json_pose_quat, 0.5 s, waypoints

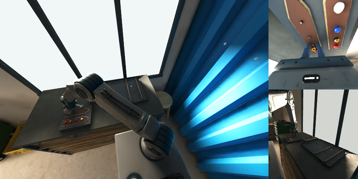R 461 565 54, 10 37 -92, -97 26 0, 23. Base. Camera -2 131 769, 62 -15 -77, -24 -97 0
{"arm": {"position": [0.461, 0.565, 0.054], "rotation": [0.155, -0.598, 0.778, 0.118], "gripper": 0.023}, "base": [0.000, 0.000, 0.000]}

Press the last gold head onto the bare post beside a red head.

{"arm": {"position": [0.461, 0.571, 0.063], "rotation": [0.043, -0.609, 0.792, 0.033], "gripper": 0.022}}
